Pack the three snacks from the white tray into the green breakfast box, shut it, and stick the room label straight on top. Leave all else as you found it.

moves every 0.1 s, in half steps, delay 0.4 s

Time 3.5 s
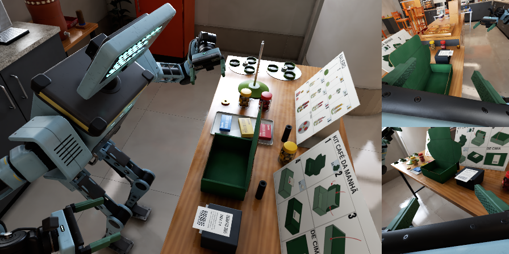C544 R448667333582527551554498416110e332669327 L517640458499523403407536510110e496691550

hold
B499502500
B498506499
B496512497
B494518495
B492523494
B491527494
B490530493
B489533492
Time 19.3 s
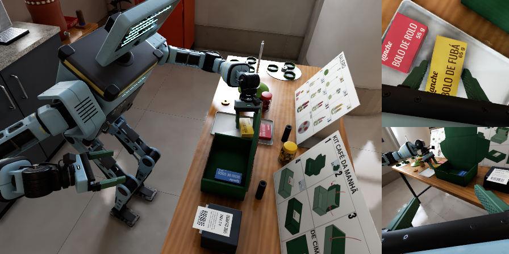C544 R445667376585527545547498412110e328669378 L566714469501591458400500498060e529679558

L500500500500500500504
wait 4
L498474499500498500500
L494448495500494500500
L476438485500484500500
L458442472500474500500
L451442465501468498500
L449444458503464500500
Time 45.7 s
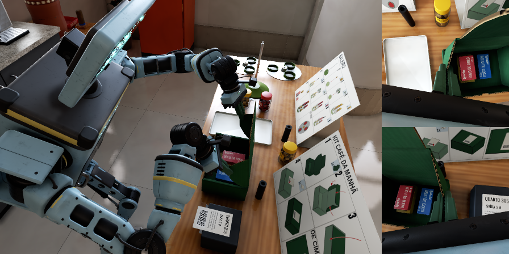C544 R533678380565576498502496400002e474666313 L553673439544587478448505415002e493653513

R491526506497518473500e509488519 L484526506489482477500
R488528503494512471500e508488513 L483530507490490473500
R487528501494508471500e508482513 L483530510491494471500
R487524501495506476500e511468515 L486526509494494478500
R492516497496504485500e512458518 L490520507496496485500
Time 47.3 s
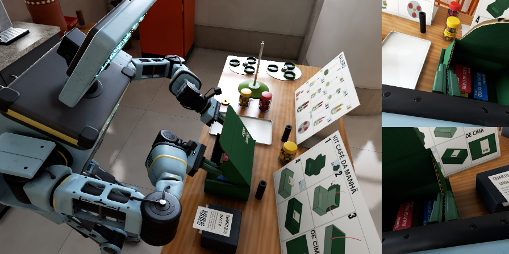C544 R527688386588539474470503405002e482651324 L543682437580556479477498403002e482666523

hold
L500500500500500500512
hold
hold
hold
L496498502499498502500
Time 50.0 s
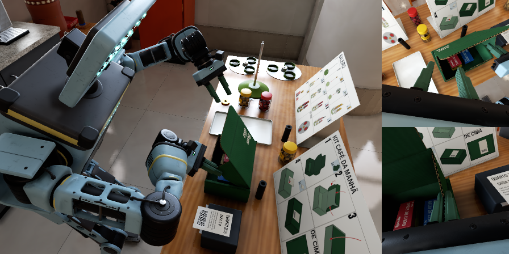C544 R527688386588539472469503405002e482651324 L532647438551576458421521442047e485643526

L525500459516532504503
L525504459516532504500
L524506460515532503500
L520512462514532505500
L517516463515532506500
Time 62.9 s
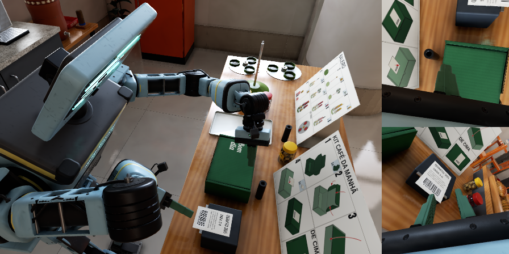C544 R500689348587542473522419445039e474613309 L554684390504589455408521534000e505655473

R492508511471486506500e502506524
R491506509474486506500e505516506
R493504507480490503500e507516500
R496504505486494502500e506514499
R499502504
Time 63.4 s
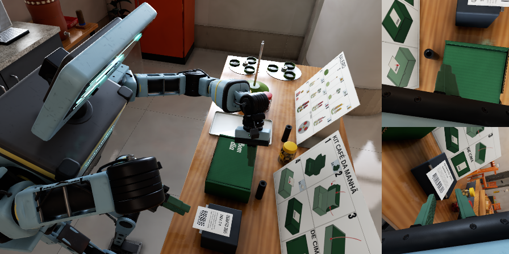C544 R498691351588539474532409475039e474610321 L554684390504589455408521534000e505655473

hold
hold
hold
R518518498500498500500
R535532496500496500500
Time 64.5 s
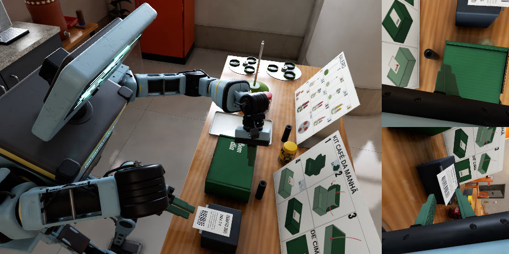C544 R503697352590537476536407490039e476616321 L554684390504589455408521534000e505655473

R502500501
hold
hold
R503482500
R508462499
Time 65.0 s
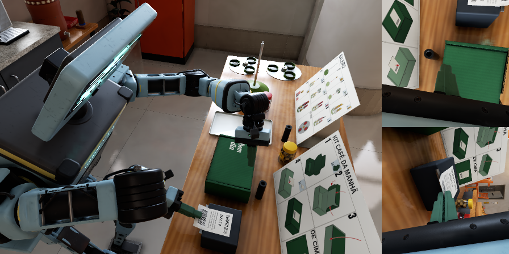C544 R509697350590537476535407491000e476616318 L554684390504589455408521534000e505655473

R511450498502500501500e482454484
R508448499
R506438499
R504432498
R504438498
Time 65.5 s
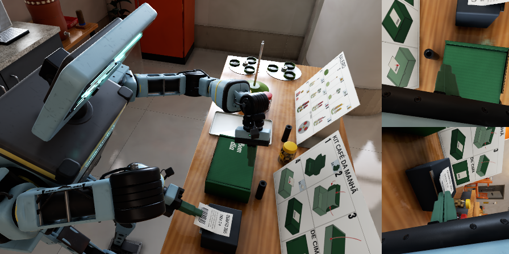C544 R510693350590537476536407491000e475612316 L554684390504589455408521534000e505655473

R503456500
R502476501e492492484
hold
hold
hold
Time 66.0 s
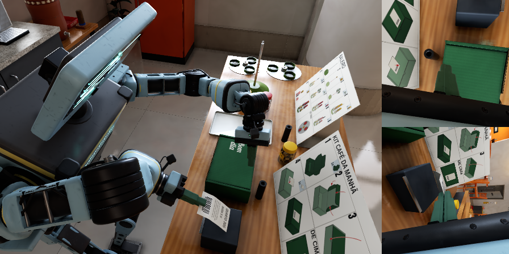C544 R511677349590538476537407490000e468599310 L554684390504589455408521534000e505655473

B499502502
B497507506
B494514513
B491520520
B489526525
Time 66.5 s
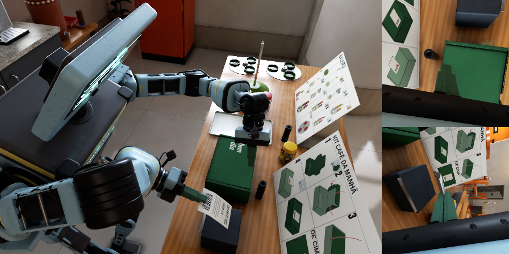C544 R511674349590538476537407490000e467598308 L554684390504589455408521534000e505655473

B487530528
B486532530
B486532531
B487530529
B488527526
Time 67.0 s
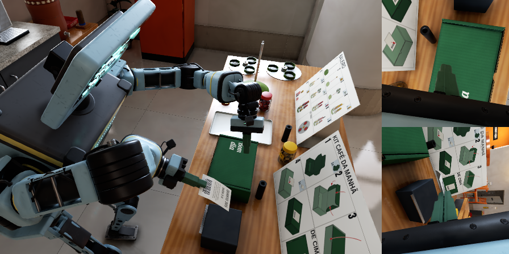C544 R512674365591538482537407492000e470598322 L552684409506589456406521529000e498655488

B490523522
B492517517
B495511511
hold
hold
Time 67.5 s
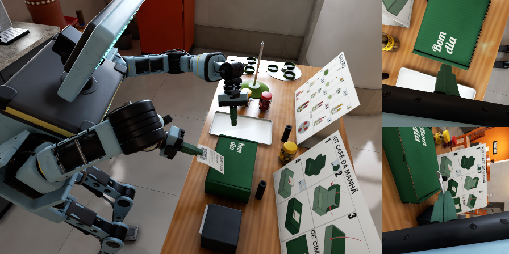C544 R510674397592538492538407497000e473598349 L545684445511589456404521518000e483655518

R507502497 L503500492 B500500500
R524504500500504500500 L510500475500502500500
R547506507500510500500 L519500457500506500500
R570512509500516500500 L528502434500508500500
R584514506500518500500e513526519 L532502417500510500500
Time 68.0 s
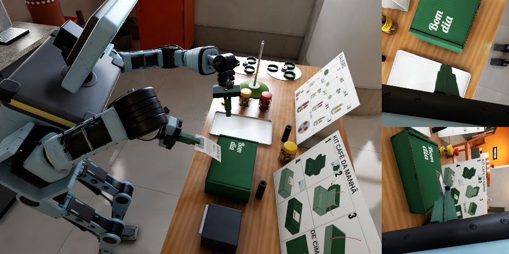C544 R509674407592538495538407498000e474598357 L542684455513589457403521515000e477655526

R583512505500516500500e510524520 L532502417500510500500
R574510507500516500500e512526518 L528498427500508500500
R557510506502512501500e510524517 L521500444500506500500
R541506505500508500500 L516500460501504498500
R520504502500504500500 L510500480
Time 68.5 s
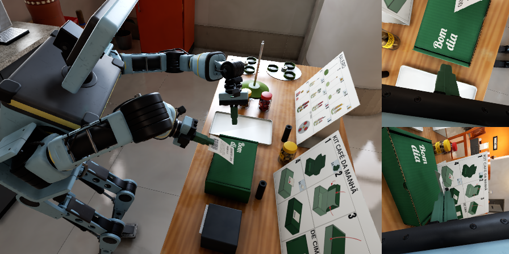C544 R524676408592537485537407494000e476602360 L548684441510589456404520520000e484654513

hold
L499500502498500499500
hold
hold
R503514502500502500500
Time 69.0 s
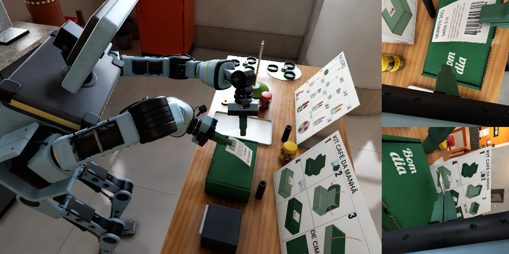C544 R538678410589538476536407490000e478608364 L553684428507590456405520526000e489651498

R504528505 L501500496
R499532504500502500500 L505506476
R497528500 L506510455500502500500
R492526501 L505512442
R488524503 L506512440500502500500
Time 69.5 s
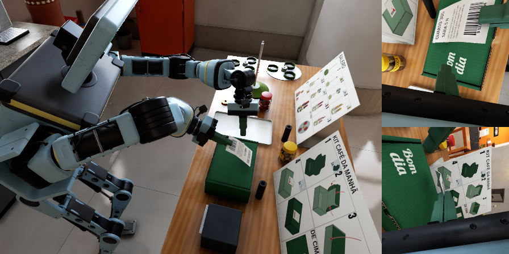C544 R538679410589538476536407490000e479609364 L553684428508589456406521526000e489652498

R488522503 L504514444
R488524503 L501518451500502500500
R490524503 L499520460
R493526503 L497524466
R493526503 L495524469
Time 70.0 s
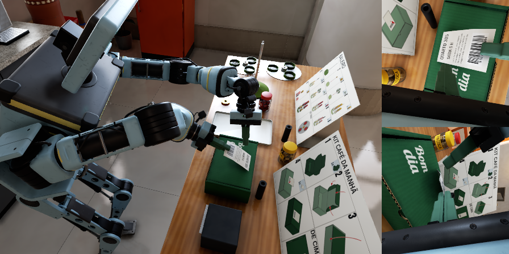C544 R536687411589537475536407489000e480614367 L554687416507589456406520527000e491651487

R493522503e505522504 L494524474
R497514500e505518496 L496522485
L498522496
L500516500
R500500500 L500512500
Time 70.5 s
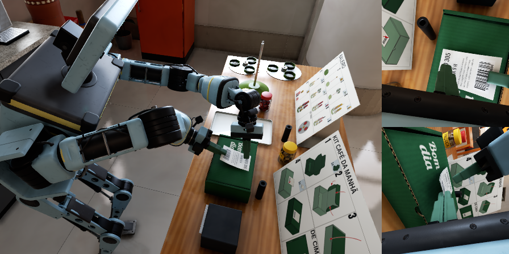C544 R534693411589538475536407489000e481619369 L554692406506589456406520528000e491652477

hold
hold
R500500500500500500514 L502512501
R501496498 L502514501
R503494500
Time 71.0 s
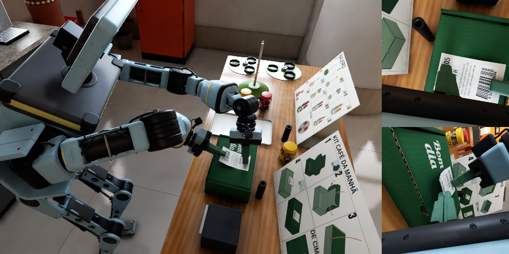C544 R533696412589537475536407489000e482622369 L553697403507589455406521528000e490655476

R502494501
R488492503
R474486506500500500504
R469482502
R467478494500500500516 L500512500
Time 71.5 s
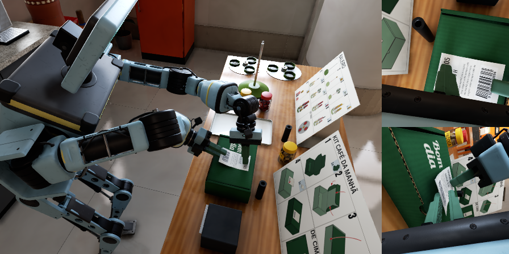C544 R533695412589537475536407490014e482621369 L553697403507589455406521528000e490655476

R461464479 L499500502
R457452464500500500520 L493488503
R451444455 L469488509
R448444455500502500512e482444460 L447494516
R459454465 L458510514
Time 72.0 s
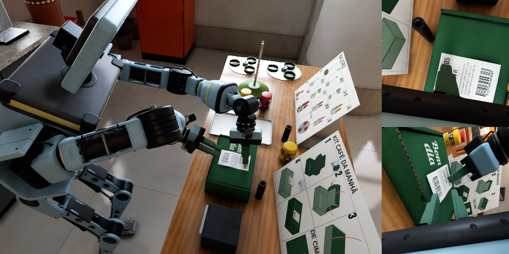C544 R527691412589537475536407490032e481617368 L553697403507589455406521528000e490655476

R473468476 L484518506500500500500
R489486485 L497518500
R497496493500500500500 L500514500
hold
L500512500
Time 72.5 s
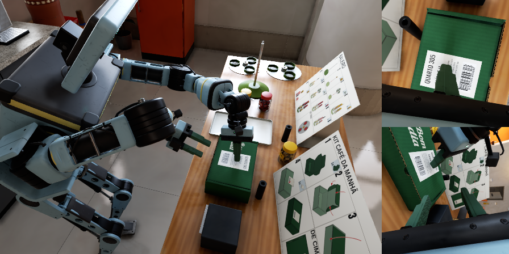C544 R514677401589537475536407489060e477604358 L545696405507589455406521528000e490657486

L498500499
L492488501
L467488508
L448496517
L461510514
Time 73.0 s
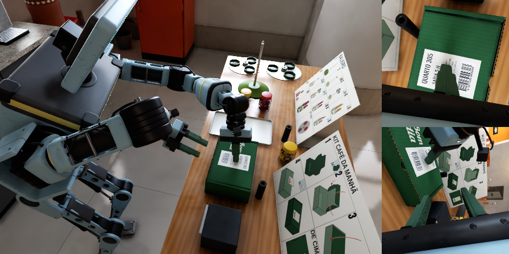C544 R512675399589538475536407489060e476603356 L545697406507589455406521527000e489658487

L485516504
L496518499
L498514499
hold
hold
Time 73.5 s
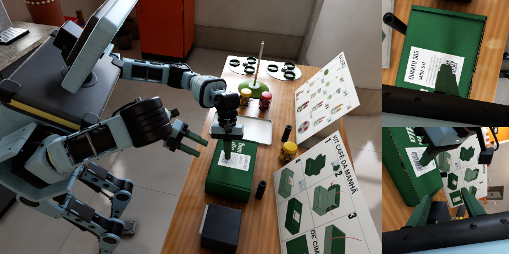C544 R512675400589537475536407489060e476603356 L536696408507589455406521527000e488660494

hold
hold
L500490500
L501464506502500501520
R500500500 L504438522
L504428542500500500540
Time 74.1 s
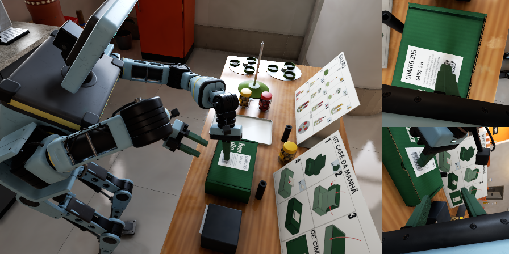C544 R512675399589538475536407489060e476603356 L536697408507589455406521527000e488661495

L505430558
L504438567500502500535
L505444565
L503450557500500500518
L501462543
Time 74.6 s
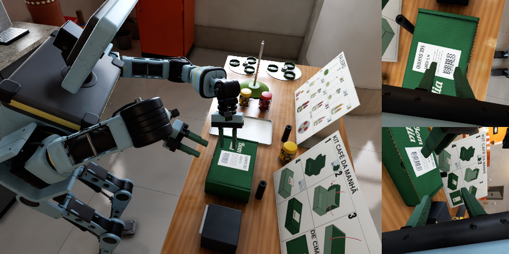C544 R512675399589538475536407489060e476603356 L537684415507589456406521527041e489655498

L502474531
L503486517
hold
hold
hold
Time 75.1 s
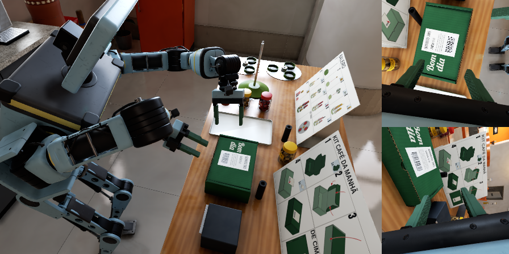C544 R512675399589538475536407489060e476603356 L537671430507589456406521528080e487649509

hold
hold
hold
hold
hold
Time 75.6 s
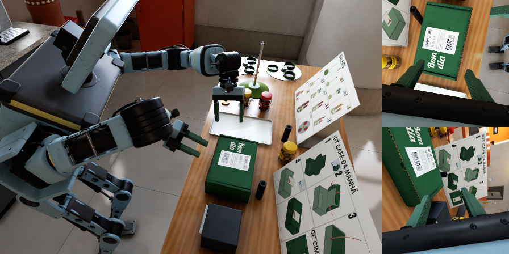C544 R512675399589538475536407489060e476603356 L538670431507589456406521528080e486648510

hold
hold
hold
hold
hold
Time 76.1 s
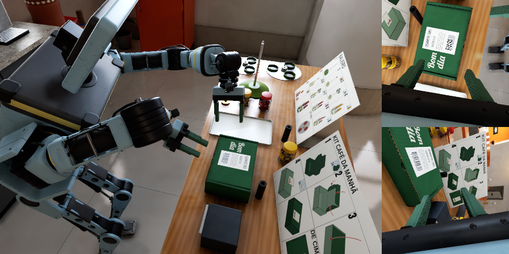C544 R512675399589538475536407489060e476603356 L538670431507589456406521528080e486648510

done
